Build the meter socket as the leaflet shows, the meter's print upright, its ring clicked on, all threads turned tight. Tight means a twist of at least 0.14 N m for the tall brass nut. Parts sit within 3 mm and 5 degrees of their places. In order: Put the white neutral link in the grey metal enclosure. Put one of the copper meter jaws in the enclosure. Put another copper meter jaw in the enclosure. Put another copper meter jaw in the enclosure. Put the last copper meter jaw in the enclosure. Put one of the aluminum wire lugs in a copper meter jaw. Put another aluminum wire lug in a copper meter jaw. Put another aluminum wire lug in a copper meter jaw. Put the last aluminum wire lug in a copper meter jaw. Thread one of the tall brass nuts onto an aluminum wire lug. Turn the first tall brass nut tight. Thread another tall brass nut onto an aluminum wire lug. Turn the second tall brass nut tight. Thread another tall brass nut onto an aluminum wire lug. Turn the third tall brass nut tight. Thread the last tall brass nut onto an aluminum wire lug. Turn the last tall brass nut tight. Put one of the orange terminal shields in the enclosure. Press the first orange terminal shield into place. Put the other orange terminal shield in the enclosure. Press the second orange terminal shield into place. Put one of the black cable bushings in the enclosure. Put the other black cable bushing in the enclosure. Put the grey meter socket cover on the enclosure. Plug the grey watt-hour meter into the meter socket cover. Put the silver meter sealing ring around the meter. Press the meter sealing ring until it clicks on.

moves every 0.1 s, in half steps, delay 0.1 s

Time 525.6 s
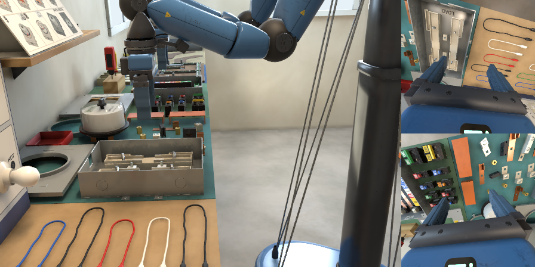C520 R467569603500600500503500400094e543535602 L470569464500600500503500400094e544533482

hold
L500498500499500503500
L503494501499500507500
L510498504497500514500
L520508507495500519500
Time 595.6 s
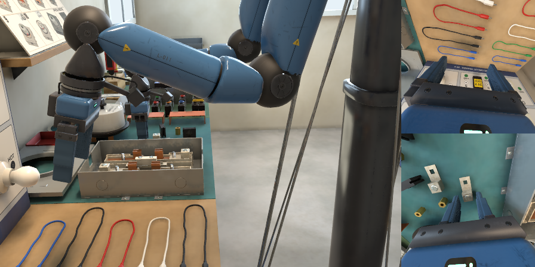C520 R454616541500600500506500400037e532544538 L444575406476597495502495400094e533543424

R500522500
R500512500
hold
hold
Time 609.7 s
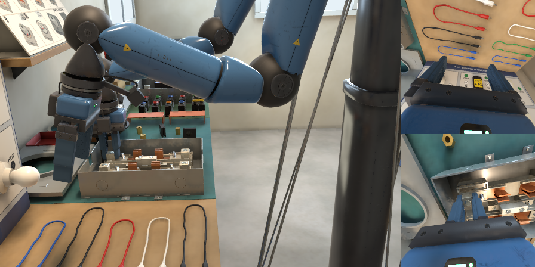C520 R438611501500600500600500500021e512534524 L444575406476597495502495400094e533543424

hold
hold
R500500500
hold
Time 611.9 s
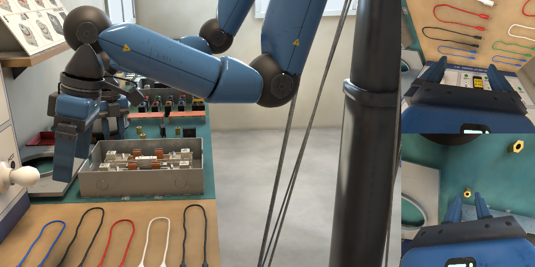C520 R434611529500600500591500542032e512536534 L444575406476597495502495400094e533543424

R500500500
hold
hold
R499512498
R499524498502502499500
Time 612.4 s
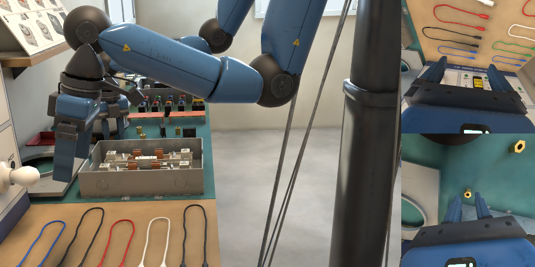C520 R434611529500600500591500542032e512536534 L444575406476597495502495400094e533543424

R499524498
R500522500
R500520500
R500516500
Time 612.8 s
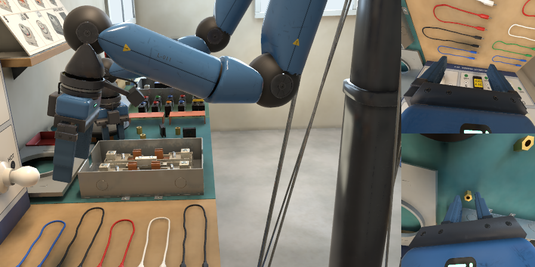C520 R434616528500600501591499542032e510534534 L444575406476597495502495400094e533543424

R500508500
hold
hold
R503500501500500500467
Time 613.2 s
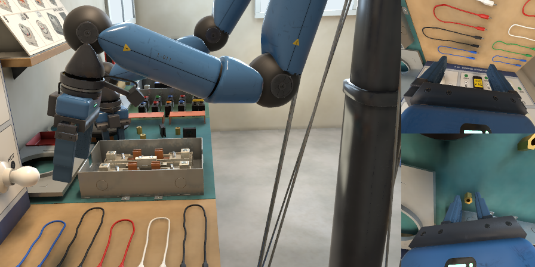C520 R434618529500600501591500542032e509534534 L444575406476597495502495400094e533543424

hold
R500498500
hold
hold
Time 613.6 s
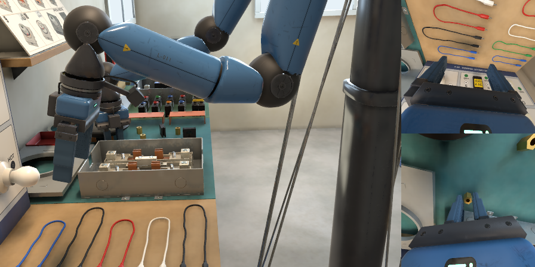C520 R434618529500600501591500542017e509534534 L444575406476597495502495400094e533543424

hold
R500500500
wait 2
R502482499498496501500
R501460497498490501500
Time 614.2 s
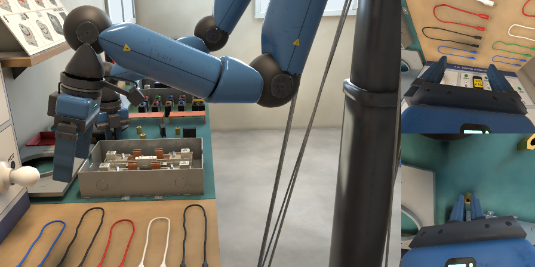C520 R434618529500600500591500542016e509534534 L444575406476597495502495400094e533543424

R501440493500482500500
R506428483502472499500
R509424464500460500500
R514428445499452498500
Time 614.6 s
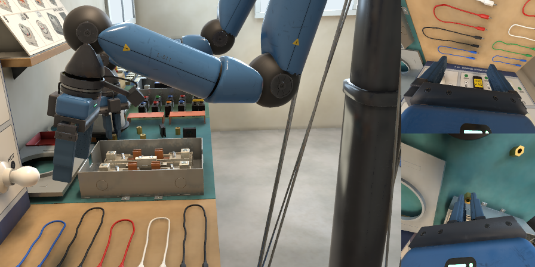C520 R434604526499600500582500557016e513536533 L444575406476597495502495400094e532543424

R519444425499444498500
R522464409500438500500
R525482401500436500500
R526494399499436498500
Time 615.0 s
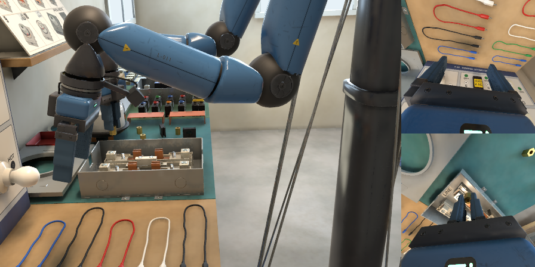C520 R439593508499600500549500587016e516537528 L444575406476597495502495400094e532543424

R524504400499436498500
R523512407500438500500
R521522423498446501500
R515528442498456501500
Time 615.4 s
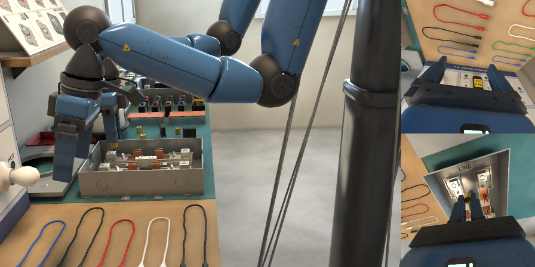C520 R443594489500600501508499600016e517536520 L444575406476597495502495400094e532543424

R508530467498468501500
R503528486500480500500
R502518495
R502508499
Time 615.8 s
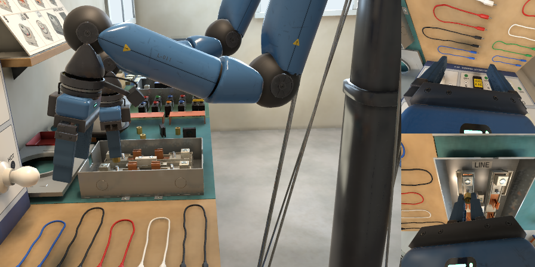C520 R446601480500600501482499598016e516535517 L444575406476597495502495400094e533543424

R501504502
hold
R500500500
hold
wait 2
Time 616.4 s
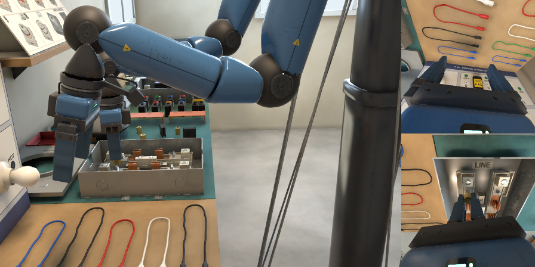C520 R446603480500600501482499598016e516535517 L444575406476597495502495400094e533543424

R500502500
R498506501
R498512501
R500518500
R502518499
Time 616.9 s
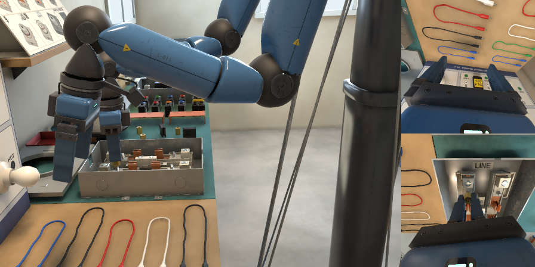C520 R445604480500600501482499598016e516535516 L444575406476597495502495400094e533543424

R500514500
R500508500
hold
hold
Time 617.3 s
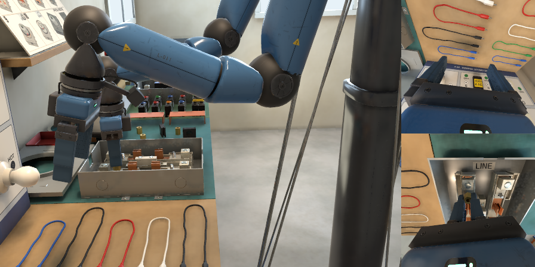C520 R445607480500600501482499598016e515534516 L444575406476597495502495400094e533543424

hold
R500504500500536500500
R500504500500574500500
R500504500498594501500
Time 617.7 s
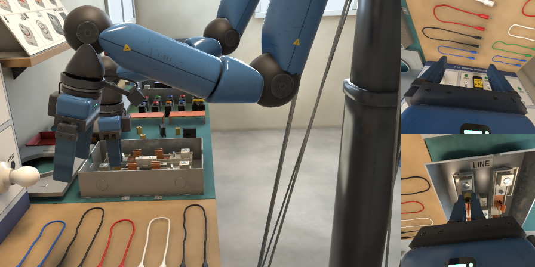C520 R445607480500600501501499600016e515534516 L444575406476597495502495400094e533543424

R500504500498604501500
R500504500500608500500
R500504500500610500500
R500504500500610500500
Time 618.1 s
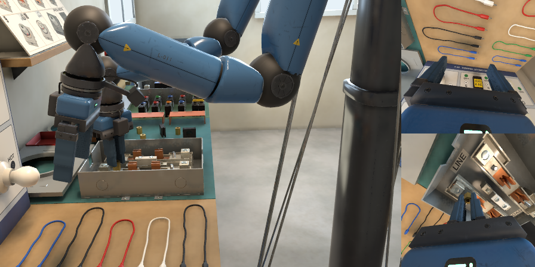C520 R445607480500600500563500577016e515534516 L444575406476597495502495400094e533543424

R500504500500610500500
R500504500501610502500
R500504500501608502500
R500504500500608500500
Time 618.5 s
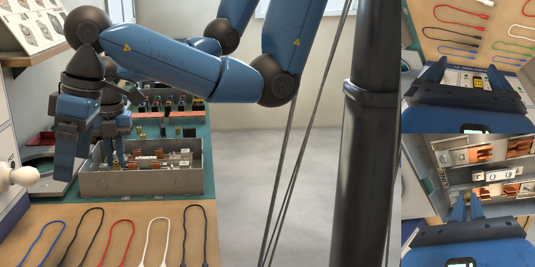C520 R445607480500600500600500494016e515534516 L444575406476597495502495400094e533543424

R500504500500610500500
R500504500501610502500
R500502500501608502500
R500502500500610500500
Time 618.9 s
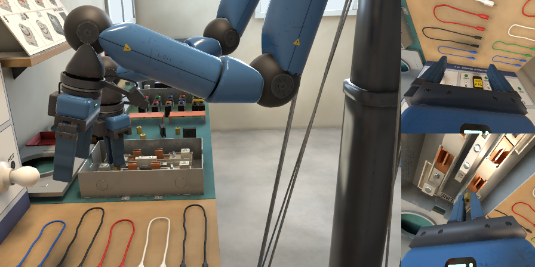C520 R445607480500600500571500430016e515534516 L444575406476597495502495400094e533543424

R500502500501610502500
R500502500501610502500
R500502500500610500500
R500502500500608500500
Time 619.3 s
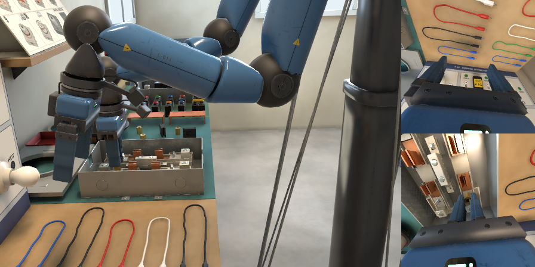C520 R445607480500600500486500401016e515534516 L444575406476597495502495400094e533543424

R500502500501608502500
R500502500501610502500
R500502500501610502500
R500502500501608502500
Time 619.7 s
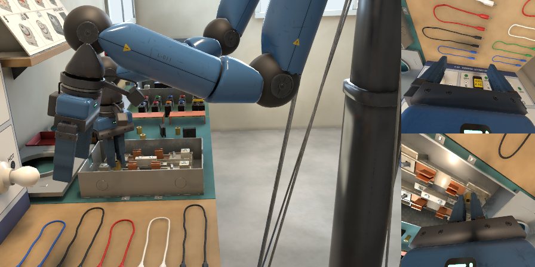C520 R445607480500600500417500444016e515534516 L444575406476597495502495400094e533543424

R500502500501608502500
R500502500501610502500
R500502500500608500500
R500502500501600502500
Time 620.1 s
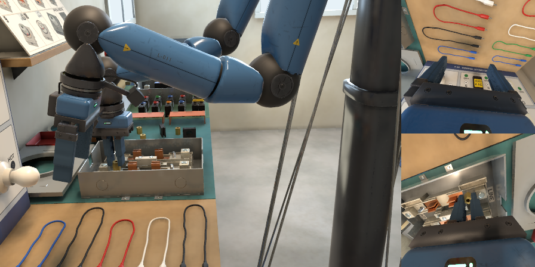C520 R445607480500600500403500523016e515534516 L444575406476597495502495400094e533543424

R500502500501588502500
R500500500500566500500
R500498500500544500500
R500498500500522500500
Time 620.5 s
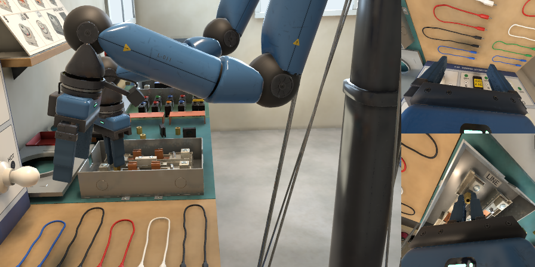C520 R445607480500600500431500573016e515534516 L444575406476597495502495400094e533543424

R500498500501508502500
hold
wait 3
R500498500500500500510
R500498500500500500509
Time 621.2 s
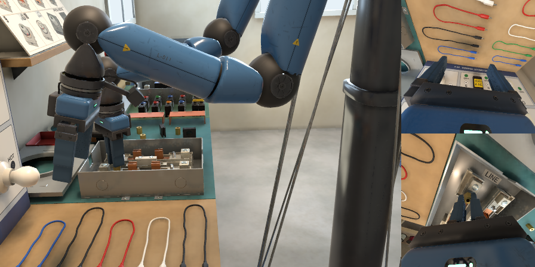C520 R445607480500600500436500577016e515534516 L444575406476597495502495400094e532543424

hold
hold
R502500499500480500500
R502500499500444500500
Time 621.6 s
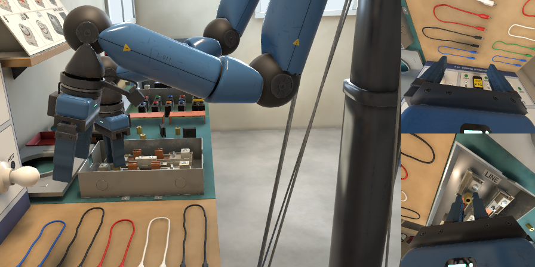C520 R445607480500600500436500577025e515534516 L444575406476597495502495400094e533543424

R501500502500416500500
R501500502500400500500
R500500500500394500500
R500500500500392500500
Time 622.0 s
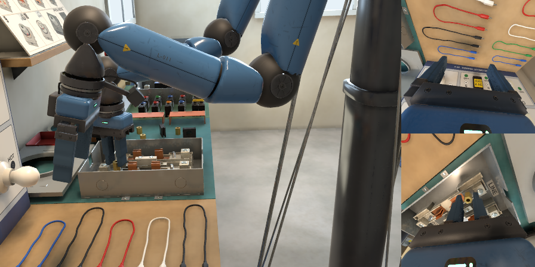C520 R445607480500600500404500530025e515535516 L444575406476597495502495400094e533543424

R500498500500392500500
R500498500499392498500
R502500499501392497500
R500500500500392500500
